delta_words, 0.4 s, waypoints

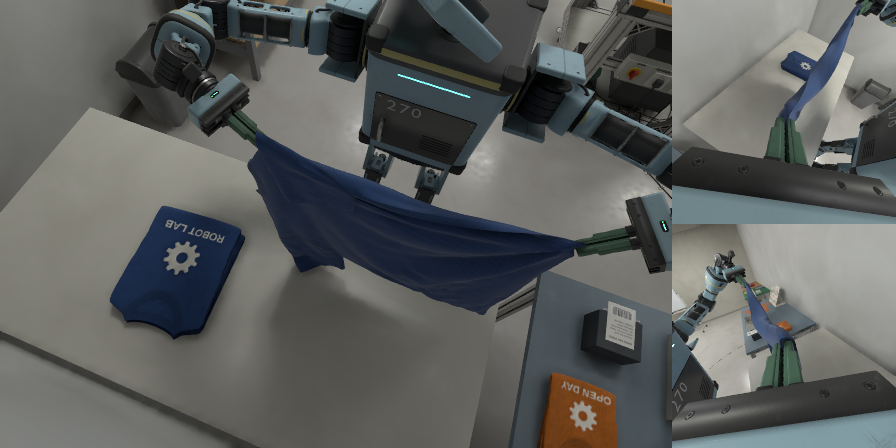R -123 610 458, 76 23 -61, -63 2 -78, 3. L 435 596 243, -79 61 -1, -2 0 100, 2. Base. Camera 1159, 3 91 42, 100 -4 0

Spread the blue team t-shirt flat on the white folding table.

R left 4 up 58 near 16 tipnear 2 cw 2 open 3 L left 3 up 60 near 17 ccw 3 tipleft 3 close 2
